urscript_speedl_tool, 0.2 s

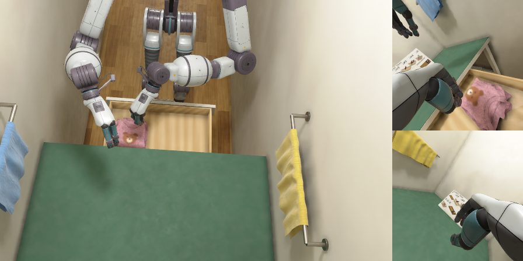R -182 1297 617, 18 90 -39, 37 -43 -83, 34, tips 21 31 153, 30 85 155, 6 85 154. L -95 1528 833, 0 99 -15, 50 13 86, 0, tips 20 -50 151, 31 -65 155, 6 -63 154. Base. Camera 2385, 10 88 46, 99 -11 0

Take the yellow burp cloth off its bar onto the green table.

speedl(in_tool([0.000, 0.000, 0.000, 0.00, 0.00, 0.00]), a=5) # right
rq_move(181) # right
set_thumb([0.000, 0.000, 0.000]) # right
set_index([0.000, 0.000, 0.000]) # right
set_middle([0.000, 0.000, 0.000]) # right
speedl(in_tool([-0.062, -0.035, -0.018, 0.08, -0.09, -0.37]), a=5) # left
rq_move(255) # left
set_thumb([-0.003, -0.005, 0.000]) # left
set_index([0.000, 0.000, 0.000]) # left
set_middle([0.000, 0.000, 0.000]) # left
set_base([0.000, 0.000, 0.00])
